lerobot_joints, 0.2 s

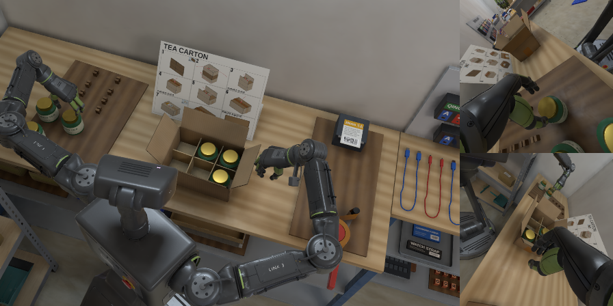R joints 99 36 -90 82 130 -79 -63, 472 -92 245, -1 0 -100, -32 95 0, 18, tips 15 30 125, 21 63 125, 4 63 125, -12 64 121, -28 66 109. L joints 98 101 -103 60 127 -96 -107, 235 641 133, 0 -1 -100, -41 91 0, 62, tips 15 -8 124, 24 -85 125, 6 -86 125, -10 -40 66, -21 -39 60. Torso joints 427. Base. Camera -219 -421 1582, 43 30 -85, 66 -75 7
{"right_j1.pos": 99.1, "right_j2.pos": 35.5, "right_j3.pos": -90.3, "right_j4.pos": 82.1, "right_j5.pos": 129.7, "right_j6.pos": -78.6, "right_j7.pos": -63.5, "right_grip.pos": 19, "right_thumb_x.pos": 14.8, "right_thumb_y.pos": 30.4, "right_thumb_z.pos": 124.7, "right_index_x.pos": 21.2, "right_index_y.pos": 63.0, "right_index_z.pos": 125.4, "right_middle_x.pos": 3.9, "right_middle_y.pos": 63.4, "right_middle_z.pos": 124.9, "right_ring_x.pos": -12.2, "right_ring_y.pos": 64.4, "right_ring_z.pos": 121.4, "right_little_x.pos": -28.1, "right_little_y.pos": 66.3, "right_little_z.pos": 109.5, "left_j1.pos": 97.7, "left_j2.pos": 101.1, "left_j3.pos": -102.6, "left_j4.pos": 59.7, "left_j5.pos": 126.7, "left_j6.pos": -96.3, "left_j7.pos": -106.9, "left_grip.pos": 65, "left_thumb_x.pos": 14.7, "left_thumb_y.pos": -7.8, "left_thumb_z.pos": 124.5, "left_index_x.pos": 23.6, "left_index_y.pos": -85.0, "left_index_z.pos": 125.5, "left_middle_x.pos": 6.2, "left_middle_y.pos": -85.5, "left_middle_z.pos": 125.3, "left_ring_x.pos": -9.8, "left_ring_y.pos": -39.8, "left_ring_z.pos": 65.8, "left_little_x.pos": -21.4, "left_little_y.pos": -39.5, "left_little_z.pos": 59.6, "t1.pos": 426.6, "forward.pos": 0.0, "left.pos": 0.0, "turn_left.pos": 0.0}

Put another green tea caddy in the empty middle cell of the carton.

{"right_j1.pos": 99.1, "right_j2.pos": 35.6, "right_j3.pos": -90.3, "right_j4.pos": 82.1, "right_j5.pos": 129.7, "right_j6.pos": -78.6, "right_j7.pos": -63.5, "right_grip.pos": 19, "right_thumb_x.pos": 14.7, "right_thumb_y.pos": 30.3, "right_thumb_z.pos": 124.5, "right_index_x.pos": 21.1, "right_index_y.pos": 62.9, "right_index_z.pos": 125.5, "right_middle_x.pos": 3.9, "right_middle_y.pos": 63.6, "right_middle_z.pos": 125.0, "right_ring_x.pos": -12.2, "right_ring_y.pos": 64.8, "right_ring_z.pos": 121.4, "right_little_x.pos": -27.9, "right_little_y.pos": 67.0, "right_little_z.pos": 109.4, "left_j1.pos": 97.2, "left_j2.pos": 100.6, "left_j3.pos": -103.9, "left_j4.pos": 58.2, "left_j5.pos": 127.4, "left_j6.pos": -95.7, "left_j7.pos": -108.8, "left_grip.pos": 65, "left_thumb_x.pos": 14.7, "left_thumb_y.pos": -8.1, "left_thumb_z.pos": 124.5, "left_index_x.pos": 23.6, "left_index_y.pos": -85.2, "left_index_z.pos": 125.5, "left_middle_x.pos": 6.1, "left_middle_y.pos": -85.7, "left_middle_z.pos": 125.3, "left_ring_x.pos": -9.8, "left_ring_y.pos": -39.7, "left_ring_z.pos": 65.8, "left_little_x.pos": -21.0, "left_little_y.pos": -39.5, "left_little_z.pos": 59.3, "t1.pos": 426.6, "forward.pos": 0.1, "left.pos": 0.0, "turn_left.pos": 0.0}
